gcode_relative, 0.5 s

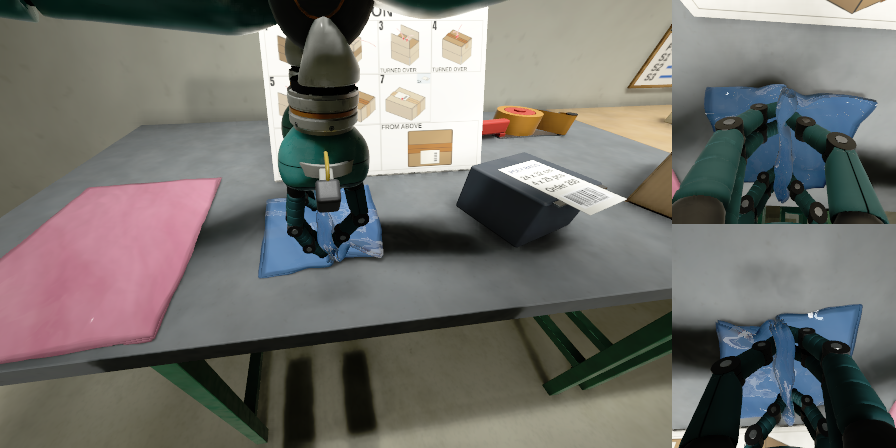R 412 -25 19, 0 1 -100, 0 100 1, 0, tips 0 -10 145, 12 5 147, -12 8 146. L 513 -22 19, 0 2 -100, 0 -100 -2, 1, tips 0 10 146, 12 -8 147, -12 -8 146. Base. Head -7 40. Camera 191 -10 235, 76 -9 -65, -12 -99 0

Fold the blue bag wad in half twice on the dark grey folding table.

T1 G91 G1 X0.0 Y-5.9 Z38.2 A-3.2 B-0.2 C0.1 S0.0
T2 G91 G1 X-0.2 Y-6.0 Z38.6 A-2.7 B0.0 C-0.1 S0.0
